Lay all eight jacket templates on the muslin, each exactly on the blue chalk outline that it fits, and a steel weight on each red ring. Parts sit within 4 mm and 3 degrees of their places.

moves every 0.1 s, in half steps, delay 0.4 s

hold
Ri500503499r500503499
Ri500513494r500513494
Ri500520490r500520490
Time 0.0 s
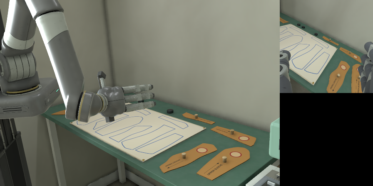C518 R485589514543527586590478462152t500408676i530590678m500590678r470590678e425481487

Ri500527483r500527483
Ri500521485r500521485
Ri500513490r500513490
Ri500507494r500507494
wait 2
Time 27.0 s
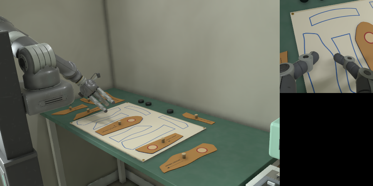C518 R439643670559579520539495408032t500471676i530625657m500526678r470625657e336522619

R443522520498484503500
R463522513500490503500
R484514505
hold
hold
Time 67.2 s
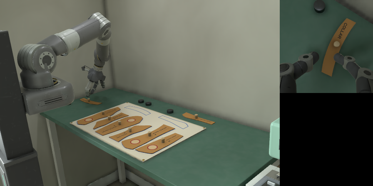C518 R410644727460590518534497594032t500472676i530625657m500527678r470625657e450530628

hold
hold
hold
R502520501t500501500m500497499
R502538501t500504499i500496503m500493498r500498502
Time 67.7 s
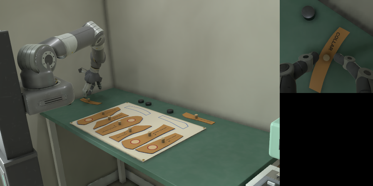C518 R404649735461591517533496594032t500472676i530625657m500527678r470625657e440540636

R500538500t500502499i500499500m500497499r500500499
R500526500t500504499i500497503m500494499r500498502
R501514498t500506501i500503498m500495501r500501499
R501506498t500499501m500501501
Rt500503499i500499500m500496499r500502498
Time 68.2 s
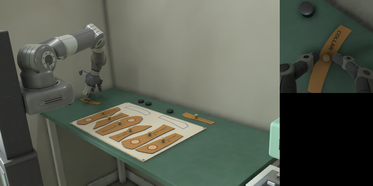C518 R404654736461591517533496594026t500473675i530622659m500523677r470624658e439544637

R500500500t500507498i500495505m500490497r500497502
R500500500t500503500i500501499m500498500r500503497
Rt500498501m500503501
Rt500501500i500502499m500499500r500506495
Rt500504499i500495504m500493498r500501499
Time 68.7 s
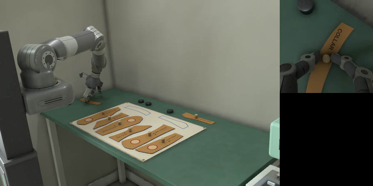C518 R405657735461591517533496594018t500477675i530623659m500518677r470621660e439546637

Rt500507498i500493506m500489497r500495504
Ri500490508r500491507
R500498500i500494505r500492506
R500488500t500506498i500495503r500492506
R501472498500502500500i500497502m500493497r500492505e510480493
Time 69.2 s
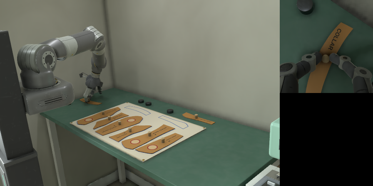C518 R405657735461591517533496594014t500479675i530619662m500516677r470621660e439546637

R506450495500506500500i500497502r500493505e519458484
R513436489500514500500t500505499i500495503m500493498r500495503
R524438481500528500500i500497502r500496502
R534452470500540500500i500498501r500499500
R542474466500546500500i500498501r500498501
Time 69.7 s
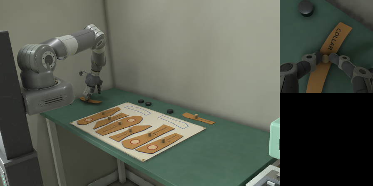C518 R405653735462591518534496594013t500479675i530609669m500515677r470608670e440544637

R542492466499548502500m500493497r500497502
R539500467499548502500i500498501r500496502
R541500468500546500500i500498501r500498501
R539500467500546500500t500504498
R540500470498548499500i500498501r500499500
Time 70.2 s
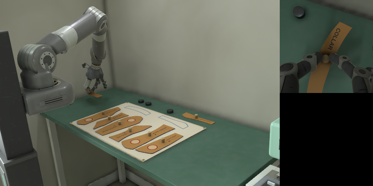C518 R414640729470591530564495577013t500479676i530604672m500516678r470603673e446523628

R540500470498548499500
R540500470500548500500
R540500470500548500500i500499500m500494498r500498501
R540500470498548499500
R538500471498548499500i500498500
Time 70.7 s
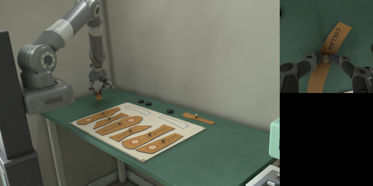C518 R425641720486591540591496540013t500479675i530602674m500515677r470599674e441508624

R538498471498548499500i500497501
R540500470498548499500
R540500472500548497500
R538500471500548497500
R538500471498548499500
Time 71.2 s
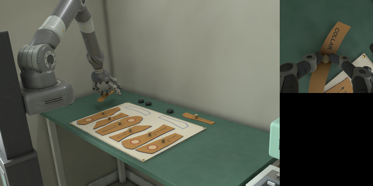C518 R437641712505591542600497494013t500479675i530599674m500515677r470597675e426498625

R538502471498548499500
R540502472498548499500
R539500474498548499500
R540502472498548499500
R540502472498548499500e447532518
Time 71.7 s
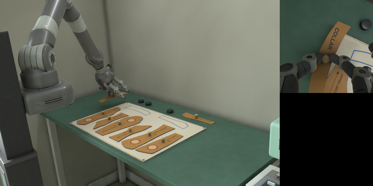C518 R449640703524591535586497450013t500480675i530598675m500515677r470597675e408496629

R539500474498548499500e455534517
R540500472498548499500e460538518
R542502474498548499500e467542518
R542502474498548499500e476544519
R543500475498546499500e484544518
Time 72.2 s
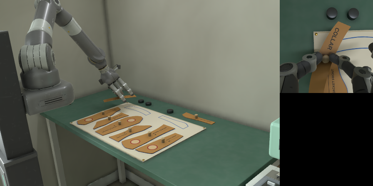C518 R461640695537591520554497416013t500480675i530598675m500515677r470597675e392502633

R545500473498546499500e494544518
R543502472498548499500e504544518
R545502473498548499500
R545504473500548500500
R543516475500544500500
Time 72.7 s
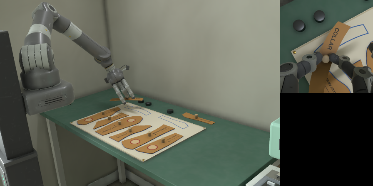C518 R473640688542591501510496401013t500480675i530598675m500515677r470597675e386513638

R537528477500536500500
R525536486500524500500
R513536492501514498500
R506522495
R501506498500502500500t500504499m500493497
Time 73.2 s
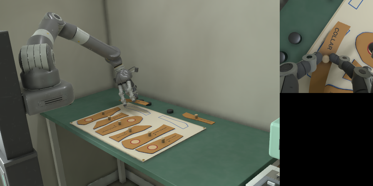C518 R485643680538591482466495406013t500480675i530598675m500515677r470597675e390526643

hold
hold
hold
hold
hold
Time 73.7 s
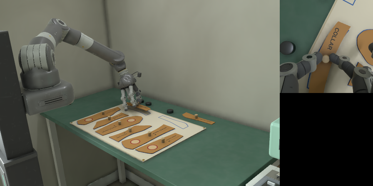C518 R487649678536591478456496410013t500479675i530598675m500515677r470597675e394533645

R497498500
hold
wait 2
R506512499500506500500
R507524500500512500500
R506526499500510500500
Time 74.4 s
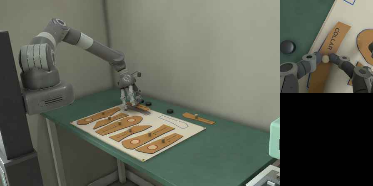C518 R487649678536591478457496410013t500479675i530598675m500515677r470597675e394533645

R503520500
R501512498500502500500
R501508498t500503499m500495498
Rt500501500m500498500
R500502500t500499500m500501500
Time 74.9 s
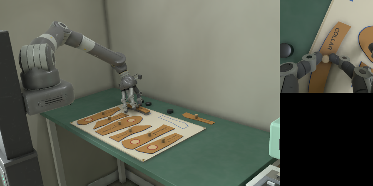C518 R488653678535591476451496413013t500479675i530598675m500515677r470597675e396538646

Rt500498500m500502500
Rt500496500m500503500
Rt500495500m500504500
Ri500513493m500506500r500513492
Rt500498500i500519488r500517490
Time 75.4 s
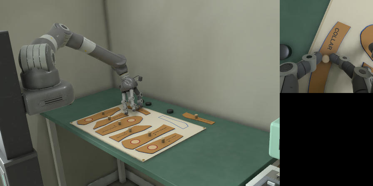C518 R488655678535591476450496413014t500479676i530598675m500516678r470597675e397540646

Ri500519488m500504500r500516490
R500496500t500498500i500513491m500504500r500514490
R505476496i500509493r500511491
R514456491t500498500i500505495
R535448479500502497500i500504497r500505496
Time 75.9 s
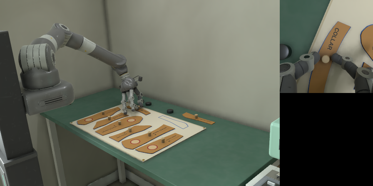C518 R488655678535591476450496413025t500474676i530608669m500522678r470608670e397540646

R556452467496502495500
R571470458491502488500
R580488452489502482500
R583498451488502479500
R584500450487502478500
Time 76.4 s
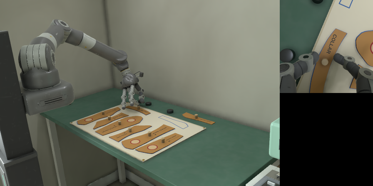C518 R492647676536590475450496413031t500472676i530623658m500526678r470624657e397534645

R585502448489502482500
R585502448494502488500
R587500449500502497500
R588500448505504506500
R589498446511504515500
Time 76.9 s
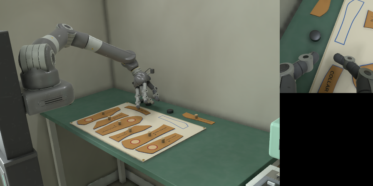C518 R514643663548581466448495415031t500472676i530625657m500526678r470625657e403542646

R589496446516504522500
R591498447518504523500
R591500447518504523500
R580508452516502519500
R570514459511502513500
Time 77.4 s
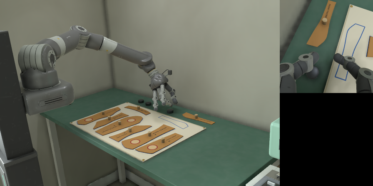C518 R539643648546582465445495417031t500472676i530625657m500526678r470625657e424543643

R548520471505502506500
R530522482503500502500
R513514492
hold
hold
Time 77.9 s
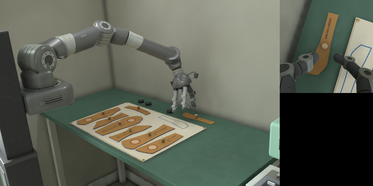C518 R561645635528593475443495418031t500472676i530625657m500526678r470625657e455541627

R500522500
R500542500t500503499i500499501m500496499r500499501
R500540500t500502500i500500499m500498500r500499500
R500524500t500502500i500499500m500497500r500499501
R498514499t500502501i500501499m500499501r500501499
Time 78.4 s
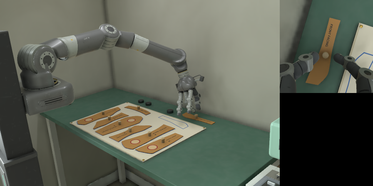C518 R565648633527593476443496418031t500472676i530625657m500526678r470625657e460544623

R500508500t500510501m500491501
Rt500502499i500500501m500497499r500502498
Rt500503500i500500501m500498500r500502498
Rt500502500m500498500
Rt500505499i500499501m500494499r500501499
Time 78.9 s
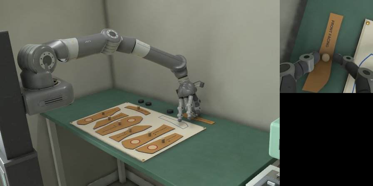C518 R565656632527593476443496418026t500474676i530624657m500523678r470622659e461550623

Rt500503500i500501499m500497500r500503497
Rm500498499r500503497
R500500500t500504499i500498502m500494498r500501499
Rt500507497i500495504m500489496r500497503
Rt500507497i500492506m500489496r500493505
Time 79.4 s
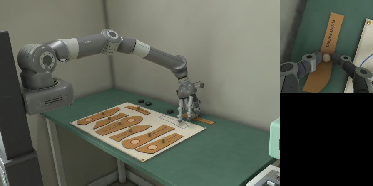C518 R566657632527593476443496418015t500479676i530624657m500518678r470622660e461550623

Rt500508497i500492506m500488496r500492506
R500494500t500507498i500492506m500489496r500492506
R500482500t500506498i500492505m500490497r500492505
R497462500500496500500i500492505m500491497r500493505
R496440499500490500500i500492505r500495503
